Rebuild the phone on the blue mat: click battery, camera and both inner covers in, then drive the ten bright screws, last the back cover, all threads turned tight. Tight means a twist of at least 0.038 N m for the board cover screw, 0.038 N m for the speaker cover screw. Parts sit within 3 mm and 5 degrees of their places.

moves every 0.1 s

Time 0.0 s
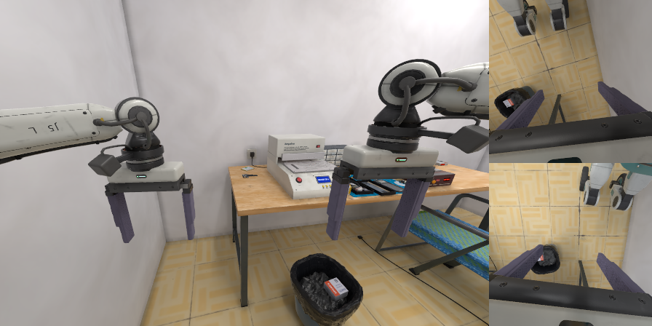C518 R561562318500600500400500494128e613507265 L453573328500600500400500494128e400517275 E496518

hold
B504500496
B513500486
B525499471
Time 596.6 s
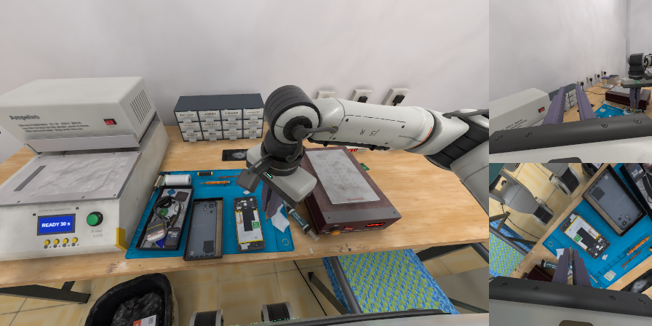C546 R516599299500600500429500571009e590545302 L410535300561499579579500439024e382514176 E495546

R497500486499449500500
R497500486500450500500
R496500487500450500500
R496500487500449500500
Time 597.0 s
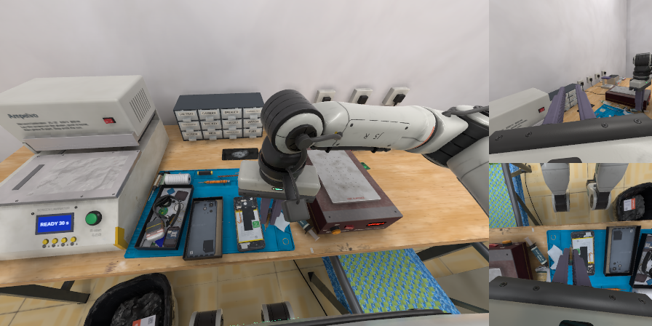C546 R515598293500600500400500501009e588544303 L410534300561499579579500439024e383514176 E495546

R496500486500449500500
R497500487500451500500
R497500489500457500500
R498501491500466500500
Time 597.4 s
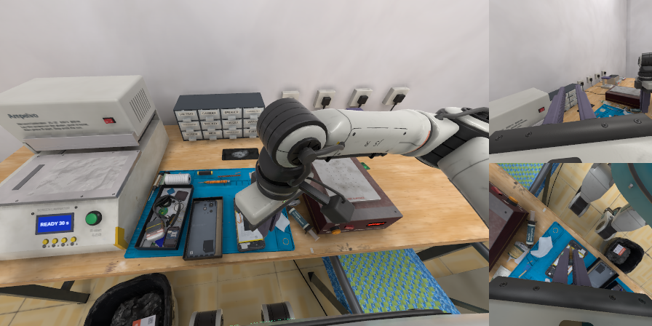C546 R513598288500600500425500434009e585545304 L410534300561499579579500439024e383514176 E495546

R499502495500480499500e496498501
R500503498500493499500
hold
R500501500
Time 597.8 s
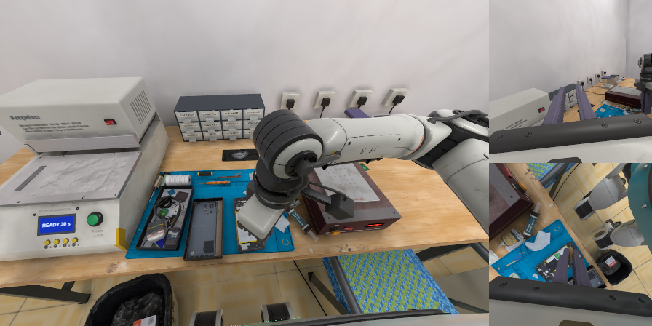C546 R513601286500600500438501422009e584546304 L410535300561499579579500439024e382514176 E495546

hold
hold
R501503500
R502506500
R502506500
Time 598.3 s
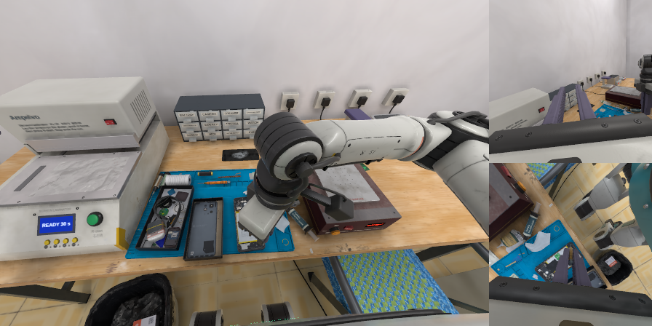C546 R513602286500600500438501422009e585547304 L410535300561499579579500439024e382514176 E495546

R500504500
hold
R500501500
hold
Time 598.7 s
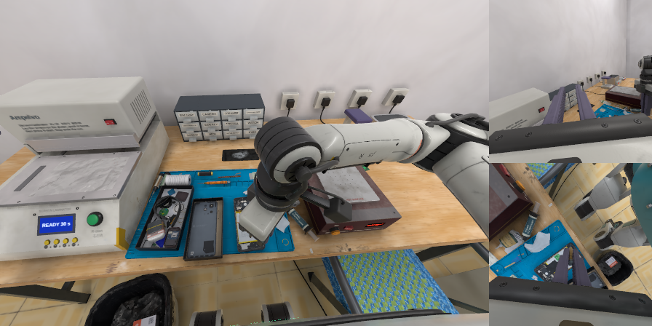C546 R513603286500600500438501422009e585547304 L410535300561499579579500439024e382514176 E495546

hold
hold
hold
hold
hold
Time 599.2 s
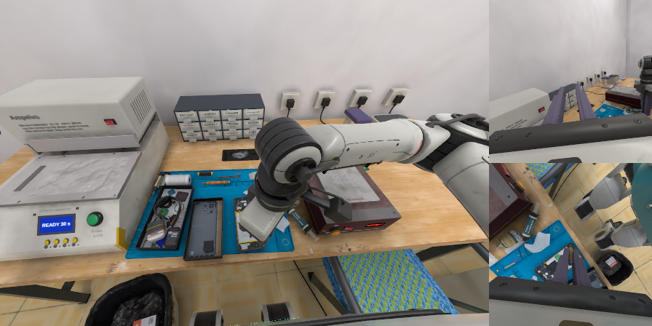C546 R513603286500600500438501422009e585547304 L410535300561499579579500439024e382514176 E495546

R500501500
hold
R500501500500504500500
R500501500500524500500
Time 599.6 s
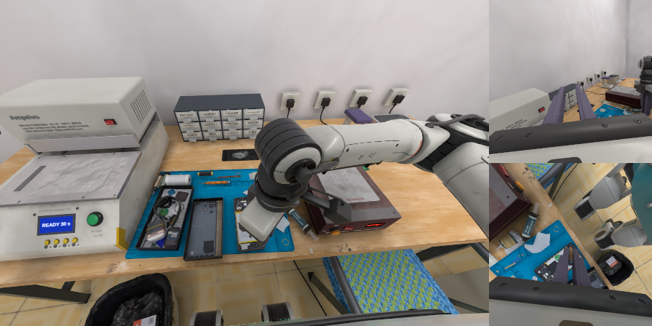C546 R513603286500600500436501423009e585547304 L410535300561499579579500439024e382514176 E495546

R501501500500546501500
R501502500500557501500
R501502500500559500500
R500502500499558500500
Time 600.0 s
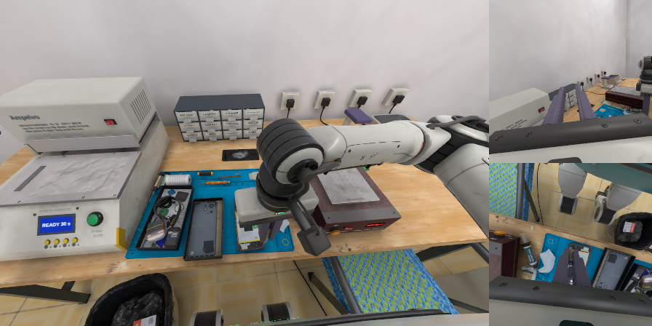C546 R514603286500600501400500491009e586548304 L410535300561499579579500439024e382514176 E495546

R500502500499558500500
R501502500500559500500
R501502499500559500500
R501502499500559500500e502497500
